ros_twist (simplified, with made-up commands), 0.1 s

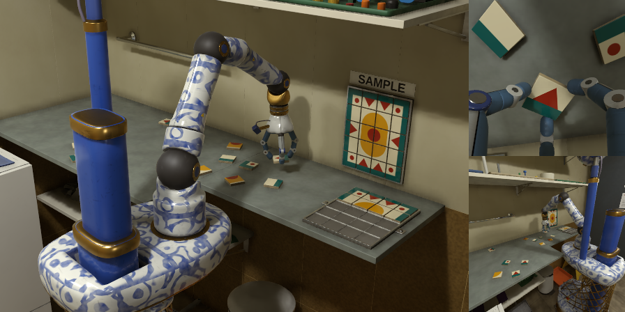R 544 84 57, 4 -6 -100, 66 75 -2, 51, tips 0 -30 146, 32 18 147, -30 17 146. Base. Camera -816 -1154 838, 63 67 -39, 73 -68 1

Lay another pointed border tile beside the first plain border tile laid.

twist: {linear: {x: 0.016, y: -0.288, z: 0.001}, angular: {x: -0.02, y: -0.05, z: -0.47}}
gripper: {position: 0.036}
thumb: {thumb_x: 0.000, thumb_y: 0.000, thumb_z: 0.000}
index: {index_x: 0.000, index_y: 0.000, index_z: 0.000}
middle: {middle_x: 0.000, middle_y: 0.000, middle_z: 0.000}
cmd_vel: {linear: {x: 0.000, y: 0.000}, angular: {z: 0.00}}
